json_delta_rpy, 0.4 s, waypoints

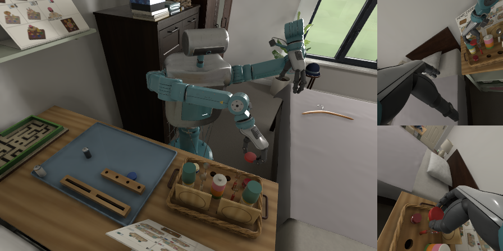R 659 71 228, -1 0 -100, 88 48 -1, 36, tips 15 20 124, 21 70 125, 4 71 125. L 431 321 393, 0 0 -100, -100 0 0, 96, tips 15 12 123, 21 -106 124, 4 -106 125. Base. Camera 1047 -295 778, -73 20 -66, 23 97 4

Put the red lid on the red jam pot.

{"right": {"position": {"x": 19.2, "y": 24.4, "z": -88.8}, "rotation": {"roll": -0.1, "pitch": -0.8, "yaw": -0.2}, "grip": 0.23, "thumb": {"thumb_x": 4.6, "thumb_y": 40.7, "thumb_z": -15.1}, "index": {"index_x": -0.9, "index_y": -25.7, "index_z": -8.6}, "middle": {"middle_x": 0.9, "middle_y": -13.3, "middle_z": -4.8}}, "left": {"position": {"x": 0.6, "y": -0.3, "z": 0.5}, "rotation": {"roll": 0.0, "pitch": -0.2, "yaw": 0.0}}, "base": {"forward": 0.2, "left": 0.4, "turn_left": 0.0}}
